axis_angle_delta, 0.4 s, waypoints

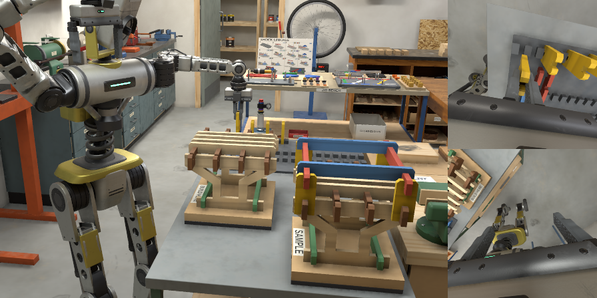R 300 -200 491, 0 0 -100, 0 -100 0, 110. L 56 642 125, 0 1 -100, 86 51 1, 12. Base. Camera 1329 -901 661, -62 71 -32, 75 66 1

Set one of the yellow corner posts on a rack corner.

right position: 0.0 0.0 0.0
left position: 10.0 -9.7 5.5; rotation: -0.01 0.03 -1.00 15.8; gripper: 0.0
base: 0.0 0.0 0.0
